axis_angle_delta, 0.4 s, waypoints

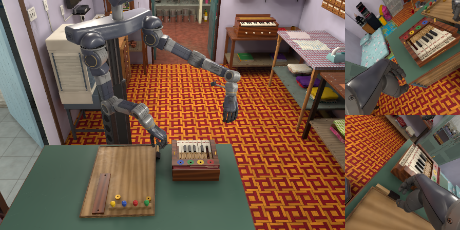R 454 -152 903, -8 -17 -98, 72 67 -17, 20, tips 15 29 125, 24 65 126, 7 65 126, -10 40 66, -21 39 60. L 647 198 990, -13 5 -99, -64 76 12, 20, tips 15 -29 124, 21 -64 125, 4 -64 126, -12 -65 122, -28 -67 109. Base. Camera 1282 -954 1890, -55 62 -56, 75 67 0

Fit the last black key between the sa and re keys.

right position: 0.0 0.0 -1.6; rotation: 0.64 -0.74 0.21 0.8; gripper: 2.1; thumb: 0.0 0.0 0.0; index: 0.0 0.0 0.0; middle: 0.0 0.0 0.0; ring: 0.0 0.1 -0.1; little: 0.0 0.0 0.0
left position: 0.0 0.0 0.0; gripper: 2.0; thumb: 0.0 -0.1 0.0; index: 0.0 0.0 0.0; middle: 0.0 -0.1 -0.1; ring: 0.0 0.0 0.0; little: 0.0 0.0 0.0
base: 0.0 -0.1 0.0
